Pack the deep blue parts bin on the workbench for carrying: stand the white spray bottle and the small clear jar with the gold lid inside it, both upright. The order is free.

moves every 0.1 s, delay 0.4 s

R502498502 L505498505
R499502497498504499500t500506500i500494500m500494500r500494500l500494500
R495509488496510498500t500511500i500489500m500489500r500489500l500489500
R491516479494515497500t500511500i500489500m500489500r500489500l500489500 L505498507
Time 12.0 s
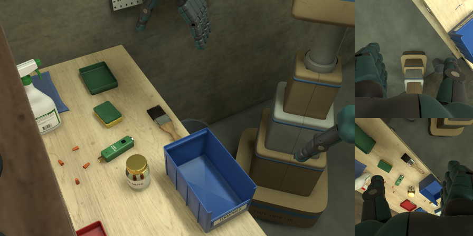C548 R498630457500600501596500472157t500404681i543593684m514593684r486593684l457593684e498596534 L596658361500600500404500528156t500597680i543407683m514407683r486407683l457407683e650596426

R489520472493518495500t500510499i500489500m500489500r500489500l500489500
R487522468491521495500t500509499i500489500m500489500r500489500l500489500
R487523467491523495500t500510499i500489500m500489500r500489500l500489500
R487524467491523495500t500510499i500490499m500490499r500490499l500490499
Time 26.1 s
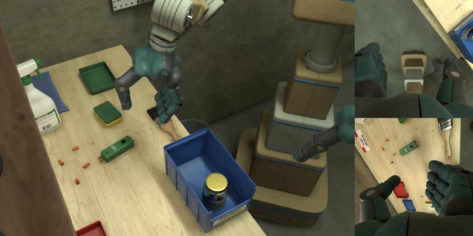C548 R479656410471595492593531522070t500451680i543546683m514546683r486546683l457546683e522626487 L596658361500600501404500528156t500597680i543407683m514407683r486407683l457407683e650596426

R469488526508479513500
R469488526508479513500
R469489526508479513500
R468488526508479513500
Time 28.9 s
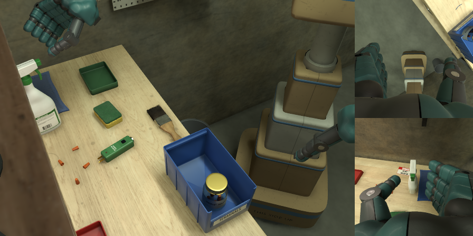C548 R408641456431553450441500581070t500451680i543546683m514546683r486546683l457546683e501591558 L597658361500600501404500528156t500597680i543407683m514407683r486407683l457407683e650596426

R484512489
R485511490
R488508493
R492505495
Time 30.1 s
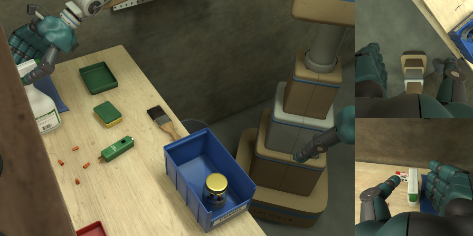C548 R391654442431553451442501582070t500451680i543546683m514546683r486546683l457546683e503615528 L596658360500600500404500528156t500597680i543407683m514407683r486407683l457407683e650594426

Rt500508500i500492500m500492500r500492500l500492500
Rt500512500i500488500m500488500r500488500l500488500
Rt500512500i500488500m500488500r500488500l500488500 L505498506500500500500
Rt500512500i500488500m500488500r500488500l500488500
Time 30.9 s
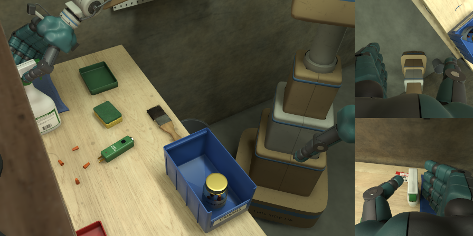C548 R391654443431553451442501582049t500460680i543535683m514535683r486535683l457535683e503615528 L596658361500600500404500528156t500597680i543407683m514407683r486407683l457407683e651598426

Rt500506500i500495500m500495500r500495500l500495500
Rt500503498i500499499m500499499r500499499l500499499
Rt500512495i500494498m500494498r500494498l500494498
Rt500522490i500490496m500490496r500490496l500490496
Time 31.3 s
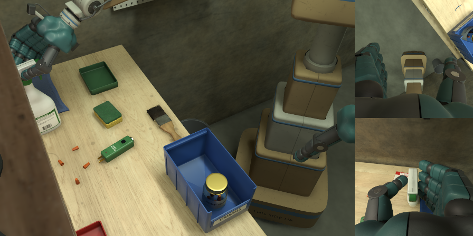C548 R391654443431553451442501582023t500472680i543521683m514521683r486521683l457521683e503615528 L596658361500600500404500528156t500597680i543407683m514407683r486407683l457407683e650598426

Rt500525489i500489496m500489496r500489496l500489496
Ri500489496m500489496r500488496l500489496
hold
hold
Rm500489496
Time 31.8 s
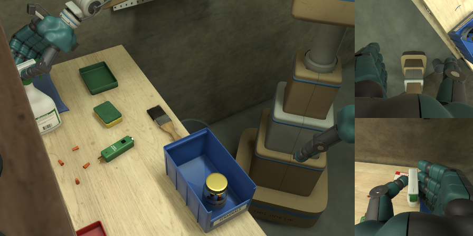C548 R391654443431553451442501582019t500475679i543519683m514519683r486519683l457519683e503615528 L596658361500600500404500528156t500597680i543407683m514407683r486407683l457407683e650598426

hold
R505496502
hold
hold
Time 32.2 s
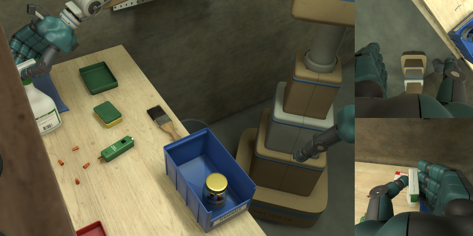C548 R391654442431553451442500582017t500476679i543519683m514519683r486519683l457519683e503615528 L596658361500600500404500528156t500597680i543407683m514407683r486407683l457407683e651598426

hold
R506482499
R510469494499498500500
R517456486499496501500
R526454481500494501500
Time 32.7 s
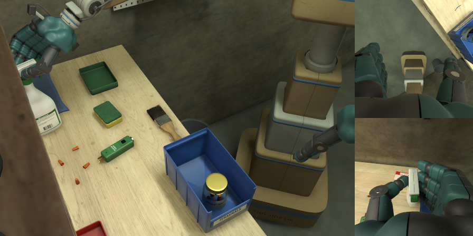C548 R392654442431553451442500582017t500476679i543519683m514519683r486519683l457519683e503615529 L596658361500600500404500528156t500597680i543407683m514407683r486407683l457407683e651598426

R533457475500493501500
R537464473500492500500
R540472471500492500500
R541476470500492500500
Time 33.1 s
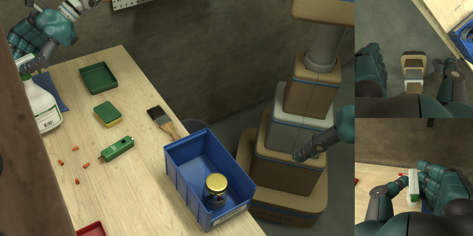C548 R394646439432553449440501580017t500476679i543519683m514519683r486519683l457519683e502611531 L596658361500600500404500528156t500597680i543407683m514407683r486407683l457407683e651598426

R543481470500491500500
R545483471500491500500
R547485473501492499500
R549485475500492499500
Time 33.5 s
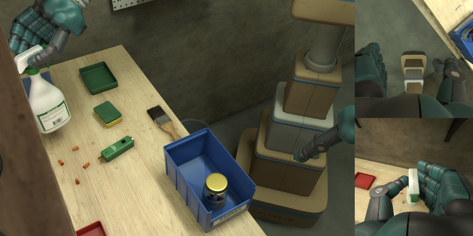C548 R409632426438553443432499573017t500476679i543519683m514519683r486519683l457519683e501608532 L596658361500600500404500528156t500597680i543407683m514407683r486407683l457407683e651598426

R550486477500491499500
R550488480500491499500
R551488481500492499500
R552488483501492499500
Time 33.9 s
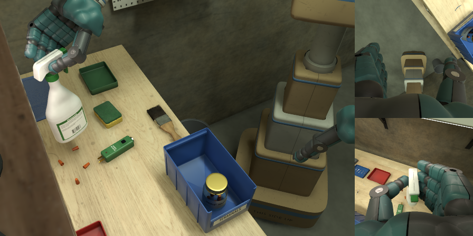C548 R427626413445554437424498565017t500476679i543519683m514519683r486519683l457519683e501609528 L596658361500600500404500528156t500597680i543407683m514407683r486407683l457407683e651598426

R553489485501491499500
R553490486500491499500
R553491488500492499500
R554490489500492500500
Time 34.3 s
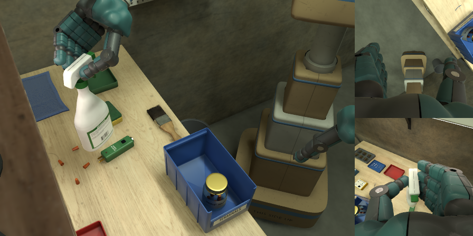C548 R449622403454555431416499555017t500476679i543519683m514519683r486519683l457519683e503612525 L596658361500600500404500528156t500597680i543407683m514407683r486407683l457407683e651598426

R555491492500491500500
R555493494499491499500
R555494496499491499500
R555495498498490500500
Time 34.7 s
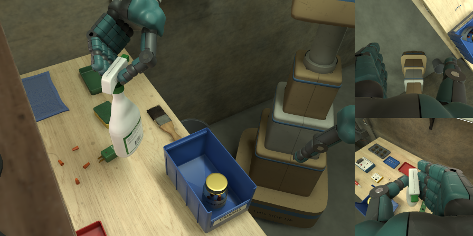C548 R471619396463556426410499545017t500476679i543519683m514519683r486519683l457519683e505617520 L596658361500600500404500528156t500597680i543407683m514407683r486407683l457407683e650598426

R551496499498491500500
R546497501498492499500
R538496502498493499500
R529497503499494499500
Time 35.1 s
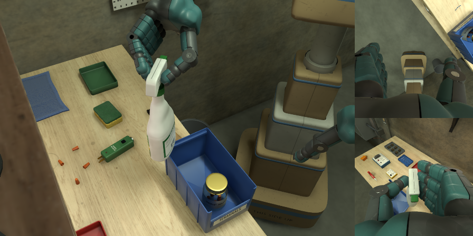C548 R494617392472556422406499533017t500476679i543519683m514519683r486519683l457519683e508623515 L596658361500600500404500528156t500597680i543407683m514407683r486407683l457407683e650598426

R516497502t500522491m500488495
R505497502500498500500
R501496502
R501496502
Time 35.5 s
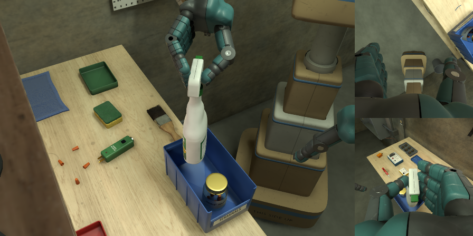C548 R514617391481553417402500522017t500476679i543519683m514519683r486519683l457519683e513630512 L596658361500600500404500528156t500597680i543407683m514407683r486407683l457407683e650598426

hold
hold
R501507501499501500500
R500520501499502500500
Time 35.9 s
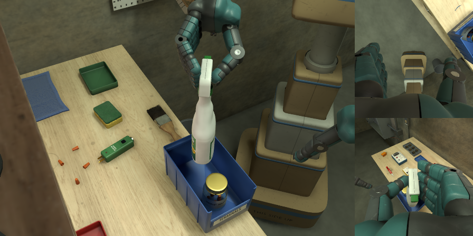C548 R517617391484553417402500518017t500476679i543519683m514519683r486519683l457519683e514630512 L596658361500600500404500528156t500597680i543407683m514407683r486407683l457407683e650598426

R499530501500503501500
R499533500500503501500
R499535500500503501500
R499534500500503501500
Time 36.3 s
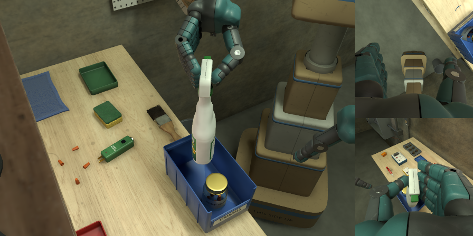C548 R517618391484553416402500519017t500476679i543519683m514519683r486519683l457519683e514632512 L596658361500600500404500528156t500597680i543407683m514407683r486407683l457407683e650598426

R500531501
R501527502500502500500
R502521502
R503515502
